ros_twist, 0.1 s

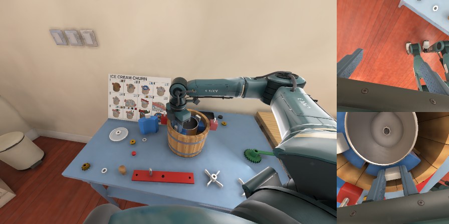R 440 -242 154, -1 0 -100, -99 -16 1, 28. L 387 328 331, 0 1 -100, -33 -94 -1, 110. Base. Head -26 39. Camera 107 -37 566, 70 -34 -63, -44 -90 0

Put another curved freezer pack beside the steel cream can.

right_twist: {linear: {x: 0.000, y: 0.000, z: 0.000}, angular: {x: 0.00, y: 0.00, z: 0.00}}
right_gripper: {position: 0.017}
left_twist: {linear: {x: 0.000, y: 0.000, z: 0.000}, angular: {x: 0.00, y: 0.00, z: 0.00}}
left_gripper: {position: 0.110}
cmd_vel: {linear: {x: 0.000, y: 0.000}, angular: {z: 0.00}}
head: {pan: 0.00, tilt: 0.00}
